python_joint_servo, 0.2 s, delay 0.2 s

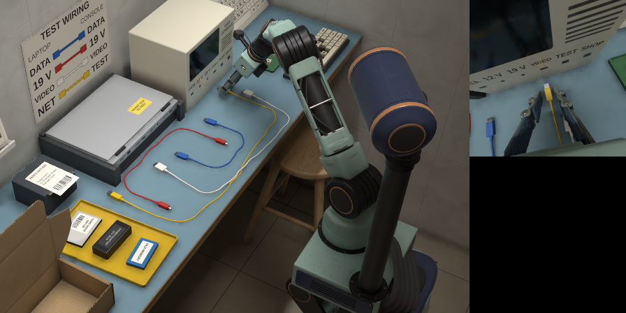R joints 19 41 -33 89 61 46 -80, 584 -360 27, 51 -1 -86, -3 -100 0, 29. Torso joints 201. Base. Camera -295 1242 1412, 34 -65 -68, -87 -49 4
arm.servo_j([0.325, 0.707, -0.568, 1.558, 1.061, 0.800, -1.392])
arm.gripper.move(0.029)
torso.move(0.201)
base.move(0.000, 0.000, 0.000)

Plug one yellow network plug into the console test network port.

arm.servo_j([0.327, 0.710, -0.566, 1.556, 1.063, 0.799, -1.393])
arm.gripper.move(0.000)
